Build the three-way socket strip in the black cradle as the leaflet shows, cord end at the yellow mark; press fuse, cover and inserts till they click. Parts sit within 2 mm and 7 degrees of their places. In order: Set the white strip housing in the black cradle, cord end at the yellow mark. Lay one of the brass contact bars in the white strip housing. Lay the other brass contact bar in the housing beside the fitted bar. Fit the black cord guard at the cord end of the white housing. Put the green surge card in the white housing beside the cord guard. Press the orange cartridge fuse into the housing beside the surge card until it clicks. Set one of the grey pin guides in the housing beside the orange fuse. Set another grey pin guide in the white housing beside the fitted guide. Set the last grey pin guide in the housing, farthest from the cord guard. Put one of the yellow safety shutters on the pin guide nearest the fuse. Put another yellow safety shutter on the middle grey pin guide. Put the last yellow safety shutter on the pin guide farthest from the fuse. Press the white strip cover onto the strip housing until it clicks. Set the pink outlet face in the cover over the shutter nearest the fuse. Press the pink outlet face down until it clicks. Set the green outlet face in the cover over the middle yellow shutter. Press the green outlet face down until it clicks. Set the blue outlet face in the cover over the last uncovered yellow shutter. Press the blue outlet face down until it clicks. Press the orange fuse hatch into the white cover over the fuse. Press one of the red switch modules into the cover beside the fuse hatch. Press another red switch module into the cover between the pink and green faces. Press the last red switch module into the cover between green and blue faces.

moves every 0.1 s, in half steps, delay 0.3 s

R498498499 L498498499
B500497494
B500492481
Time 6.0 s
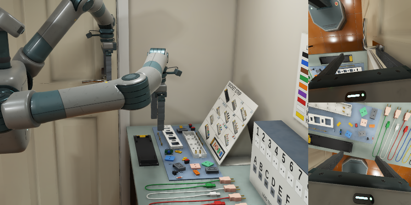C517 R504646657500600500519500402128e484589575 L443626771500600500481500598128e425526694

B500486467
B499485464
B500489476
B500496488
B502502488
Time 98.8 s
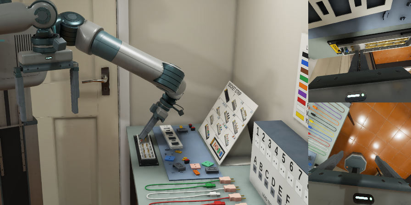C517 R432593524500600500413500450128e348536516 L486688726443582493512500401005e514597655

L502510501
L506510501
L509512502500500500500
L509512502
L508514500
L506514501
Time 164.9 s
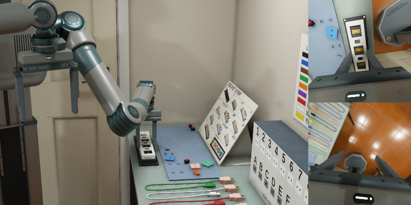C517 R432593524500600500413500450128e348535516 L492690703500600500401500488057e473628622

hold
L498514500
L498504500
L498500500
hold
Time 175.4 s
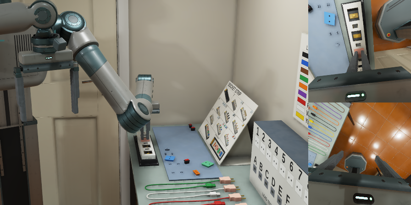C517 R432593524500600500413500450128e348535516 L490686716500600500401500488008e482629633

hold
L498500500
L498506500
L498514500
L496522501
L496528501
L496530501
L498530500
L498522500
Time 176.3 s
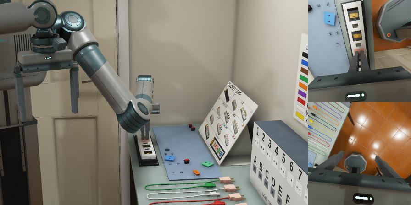C517 R432593524500600500413500450128e348535516 L490687716500600500401500488008e481629633

L498508500
L498502500
L498500500
hold
hold
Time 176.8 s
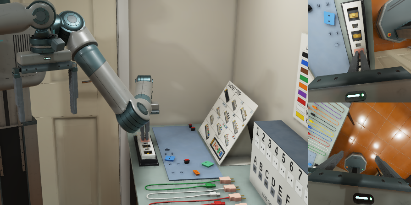C517 R431593524500600500413500450128e348536516 L490687716501600500401501488008e481630634

hold
L498486500500500500540
L501472498
L523468484500496500500
L547476466500492500500
L577486445500484500500
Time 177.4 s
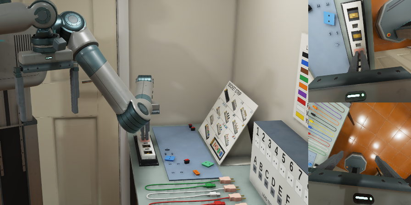C517 R432593524500600500413500450128e348536516 L490687716500600500401500488016e481629633

L597494432500476500500e518436436
L609496423500470498500e518430436
L613498422500466498500
L613496420500464498500
L613496422500462500500
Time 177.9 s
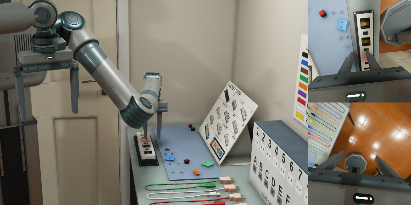C517 R432593524500600500413500450128e348535516 L501683709500600500402500481048e485621627

L613496420500462500500
L613496422500462498500
L613498422501462498500
L611500422501464498500
L607504423501468498500
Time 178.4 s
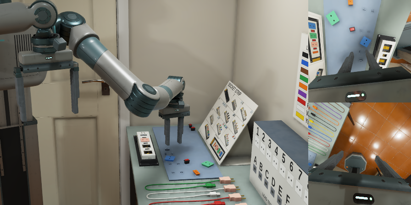C517 R432593524500600500413500450128e348535516 L525683693499600500410499456048e490607617

L600510429500472498500
L583520441500478498500
L562526457500484498500
L535522475
L516512488
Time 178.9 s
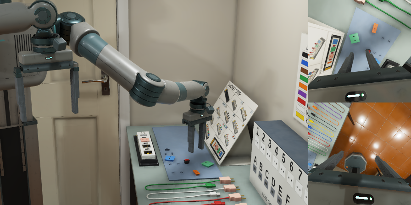C517 R432593524500600500413500450128e348535516 L548684677499600500423500436048e494597614

hold
hold
hold
hold
L500506498
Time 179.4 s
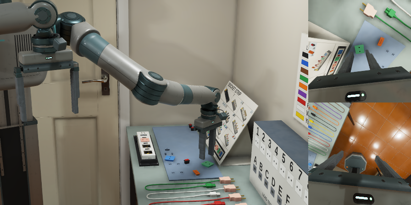C517 R432593524500600500413500450128e348535516 L556688671499600500428500430048e496597616

L503516493
L504524493
L504528493
L501526496
L500524498
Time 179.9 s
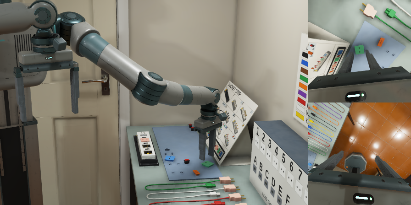C517 R432593524500600500413500450128e348535516 L557689670500600500428500430048e496597616

L498518500
L498512500
hold
L498500500
hold
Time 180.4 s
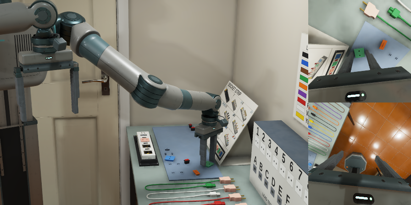C517 R432593524500600500413500450128e348535516 L557694669500600500428500430048e495600618

hold
L498496500500500498485
hold
hold
hold
L495484503500498500500
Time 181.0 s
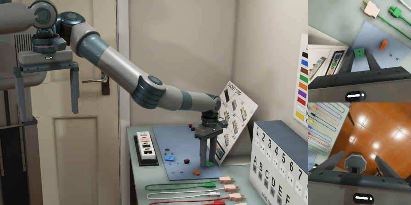C517 R432593524500600500413500450128e348535516 L557695669500600500428500430047e495601618

L491458504500496500500
L472436513500488500500
L440426526500476500500
L407438542500464502500
L385456554500454502500
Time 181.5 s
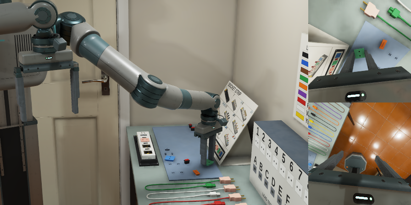C517 R432593524500600500413500450128e348535516 L557692670501600500429501430039e495600617

L372476559499448502500
L368490560499444502500
L367496562500442502500
L366498560500440502500
L366498560500442502500
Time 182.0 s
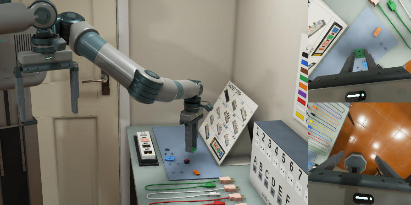C517 R432593524500600500413500450128e348535516 L538682679501600500451500413039e493594611

L364500561500442502500
L371500561500448502500
L380502557500454502500e510524526
L397506549500466502500
L418512538500476502500
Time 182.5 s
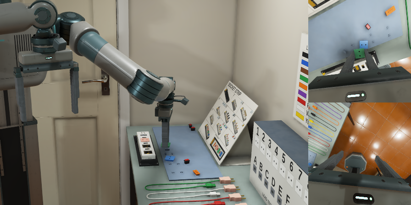C517 R432593524500600500413500450128e348535516 L511682691501600500491500400039e493594611

L446512525
L470510513500494500500
hold
hold
hold
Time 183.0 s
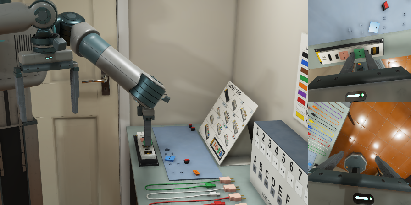C517 R432593524500600500413500450128e348536516 L494684699500600500511500401039e495600617

L498500500
L498504499
L498506499
L498508499
L498508500
L498508500
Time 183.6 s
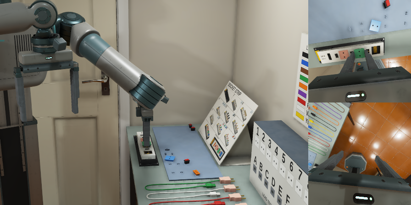C517 R432593524500600500413500450128e348535516 L492685700500600500512500401039e495601617

L496508501
L498508500
hold
hold
hold
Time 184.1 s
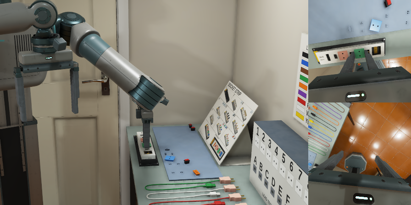C517 R432593524500600500413500450128e348535516 L492687699500600500512500401039e494602617

hold
L498500500500500500510
L498500500500500500507
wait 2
L498496500
L498490500
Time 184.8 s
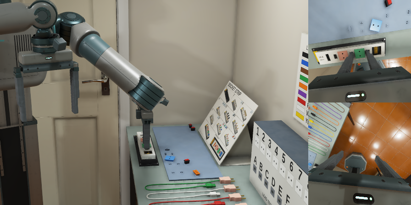C517 R432593524500600500413500450128e348536516 L492688699500600500512500401046e494602617

L498486500
hold
hold
hold
hold
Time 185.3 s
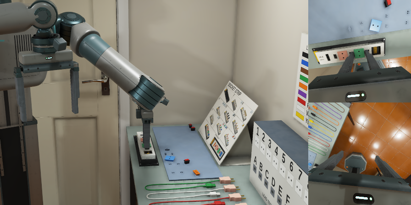C517 R432593524500600500413500450128e348536516 L492687699500600500512500401046e494601617

L496498501500500500463
hold
hold
hold
hold
